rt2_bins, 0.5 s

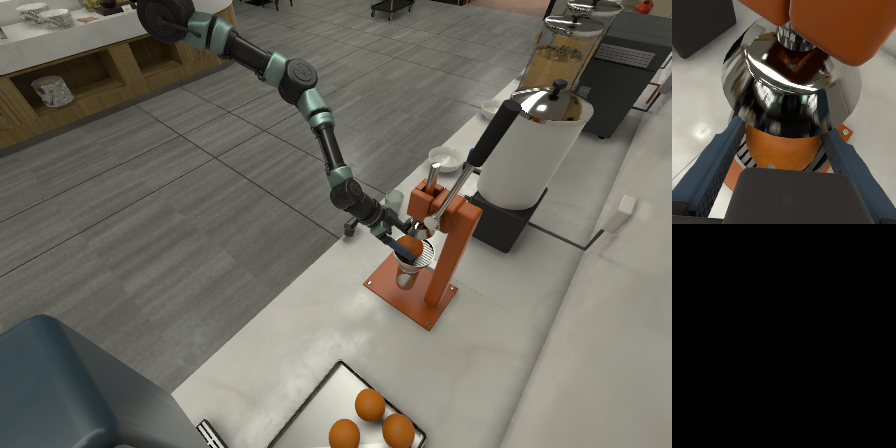R 637 170 205, 57 42 -71, 58 -81 -1, 71. Camera 849 -359 887, -45 50 -74, 76 65 -2

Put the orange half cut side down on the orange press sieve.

0 136 134 116 128 128 128 0
